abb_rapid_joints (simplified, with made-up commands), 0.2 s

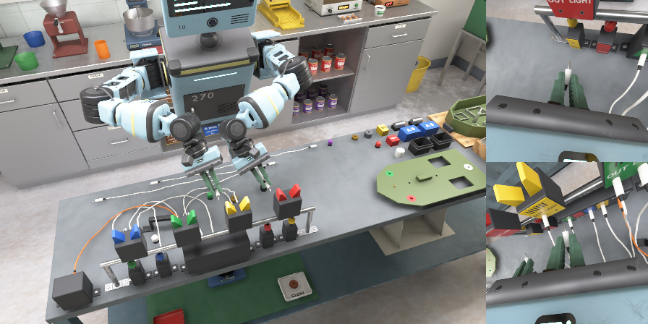R joints 131 34 -100 91 -96 60 -109, 644 -126 201, 50 23 -83, -9 -94 -32, 10. L joints 130 2 -110 75 -103 88 -109, 618 43 148, 46 37 -81, 7 -92 -38, 10. Torso joints 425. Base. Camera 1312 -229 952, -70 20 -69, 30 95 -3
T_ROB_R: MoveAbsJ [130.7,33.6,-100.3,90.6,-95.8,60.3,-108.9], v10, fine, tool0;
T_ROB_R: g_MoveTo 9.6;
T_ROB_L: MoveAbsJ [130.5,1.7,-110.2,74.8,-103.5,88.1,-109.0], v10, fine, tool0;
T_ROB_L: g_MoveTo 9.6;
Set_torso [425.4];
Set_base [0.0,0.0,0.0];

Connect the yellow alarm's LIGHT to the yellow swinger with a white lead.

T_ROB_R: MoveAbsJ [127.5,31.6,-99.7,85.5,-95.2,57.0,-114.3], v150, fine, tool0;
T_ROB_R: g_MoveTo 0.2;
T_ROB_L: MoveAbsJ [125.7,1.8,-113.4,70.2,-107.5,82.4,-113.1], v300, fine, tool0;
T_ROB_L: g_MoveTo 0.0;
Set_base [0.1,0.0,0.0];
